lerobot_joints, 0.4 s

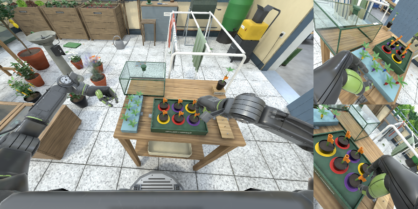R joints 42 65 -47 141 44 -78 51, 383 -196 115, 6 0 -100, 96 28 6, 10, tips 16 29 124, 15 64 125, 6 43 74, -10 40 66, -21 39 60. L joints 42 46 -34 70 114 -83 -5, 473 227 89, -55 -65 -53, -81 57 14, 10, tips 15 -29 124, 16 -64 125, 6 -43 75, -10 -40 66, -21 -39 60. Torso joints 427. Base. Head 0 52. Camera 95 1 550, 62 0 -78, 0 -100 0
{"right_j1.pos": 41.9, "right_j2.pos": 64.6, "right_j3.pos": -47.5, "right_j4.pos": 141.4, "right_j5.pos": 44.3, "right_j6.pos": -77.6, "right_j7.pos": 51.4, "right_grip.pos": 10, "right_thumb_x.pos": 15.6, "right_thumb_y.pos": 28.8, "right_thumb_z.pos": 124.5, "right_index_x.pos": 15.1, "right_index_y.pos": 64.1, "right_index_z.pos": 125.2, "right_middle_x.pos": 6.5, "right_middle_y.pos": 43.3, "right_middle_z.pos": 74.3, "right_ring_x.pos": -9.9, "right_ring_y.pos": 39.8, "right_ring_z.pos": 65.7, "right_little_x.pos": -21.4, "right_little_y.pos": 38.8, "right_little_z.pos": 59.6, "left_j1.pos": 42.2, "left_j2.pos": 46.2, "left_j3.pos": -34.5, "left_j4.pos": 70.4, "left_j5.pos": 113.7, "left_j6.pos": -82.7, "left_j7.pos": -5.4, "left_grip.pos": 10, "left_thumb_x.pos": 15.3, "left_thumb_y.pos": -28.9, "left_thumb_z.pos": 124.0, "left_index_x.pos": 15.6, "left_index_y.pos": -63.9, "left_index_z.pos": 124.9, "left_middle_x.pos": 6.1, "left_middle_y.pos": -43.4, "left_middle_z.pos": 74.6, "left_ring_x.pos": -9.8, "left_ring_y.pos": -40.1, "left_ring_z.pos": 65.9, "left_little_x.pos": -21.1, "left_little_y.pos": -38.6, "left_little_z.pos": 60.0, "t1.pos": 427.4, "forward.pos": 0.0, "left.pos": 0.0, "turn_left.pos": 0.0, "pan.pos": -0.1, "tilt.pos": 51.5}

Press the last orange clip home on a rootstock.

{"right_j1.pos": 44.7, "right_j2.pos": 62.3, "right_j3.pos": -47.2, "right_j4.pos": 139.4, "right_j5.pos": 47.9, "right_j6.pos": -80.6, "right_j7.pos": 50.1, "right_grip.pos": 10, "right_thumb_x.pos": 15.5, "right_thumb_y.pos": 29.0, "right_thumb_z.pos": 124.5, "right_index_x.pos": 15.6, "right_index_y.pos": 65.2, "right_index_z.pos": 125.6, "right_middle_x.pos": 6.4, "right_middle_y.pos": 43.0, "right_middle_z.pos": 73.7, "right_ring_x.pos": -9.9, "right_ring_y.pos": 39.9, "right_ring_z.pos": 65.9, "right_little_x.pos": -20.8, "right_little_y.pos": 38.9, "right_little_z.pos": 59.1, "left_j1.pos": 42.2, "left_j2.pos": 46.3, "left_j3.pos": -34.4, "left_j4.pos": 70.6, "left_j5.pos": 113.8, "left_j6.pos": -82.7, "left_j7.pos": -5.3, "left_grip.pos": 11, "left_thumb_x.pos": 15.2, "left_thumb_y.pos": -29.4, "left_thumb_z.pos": 123.9, "left_index_x.pos": 15.4, "left_index_y.pos": -64.3, "left_index_z.pos": 124.9, "left_middle_x.pos": 6.4, "left_middle_y.pos": -43.6, "left_middle_z.pos": 74.7, "left_ring_x.pos": -10.1, "left_ring_y.pos": -40.3, "left_ring_z.pos": 66.5, "left_little_x.pos": -21.3, "left_little_y.pos": -38.7, "left_little_z.pos": 59.8, "t1.pos": 426.9, "forward.pos": 0.1, "left.pos": 0.1, "turn_left.pos": 0.0, "pan.pos": 0.0, "tilt.pos": 51.5}
